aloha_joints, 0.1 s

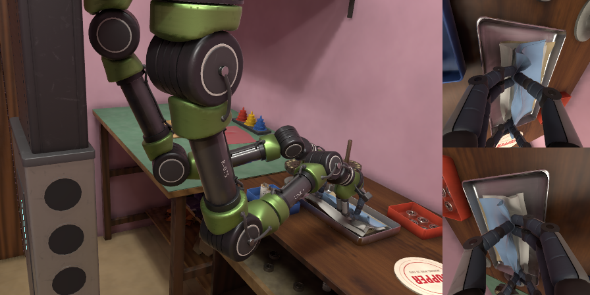R joints -16 13 94 -19 -47 -159, 676 -96 855, 38 0 -93, -93 0 -38, 0, tips 0 -13 143, 12 0 143, -12 -2 145. L joints -19 16 91 -22 -49 -155, 683 59 861, 37 0 -93, 93 -1 37, 0, tips 0 5 145, 12 -9 146, -12 -9 147. Torso joints 586. Base. Camera -225 -844 1445, 48 81 -35, 87 -49 6
[-0.340, 0.284, 1.589, -0.391, -0.853, -2.714, 0.00, 0.000, 0.005, 0.145, 0.012, -0.009, 0.146, -0.012, -0.009, 0.147, -0.272, 0.230, 1.643, -0.326, -0.829, -2.784, 0.00, 0.000, -0.013, 0.143, 0.012, 0.000, 0.143, -0.012, -0.002, 0.145, 0.586, 0.000, 0.000, 0.000]

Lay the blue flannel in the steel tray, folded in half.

[-0.341, 0.284, 1.588, -0.392, -0.852, -2.713, 0.00, 0.000, -0.004, 0.139, 0.012, -0.002, 0.142, -0.012, 0.000, 0.142, -0.272, 0.230, 1.644, -0.326, -0.830, -2.784, 0.00, 0.000, -0.006, 0.140, 0.012, 0.001, 0.142, -0.012, -0.005, 0.142, 0.586, 0.000, 0.000, 0.000]
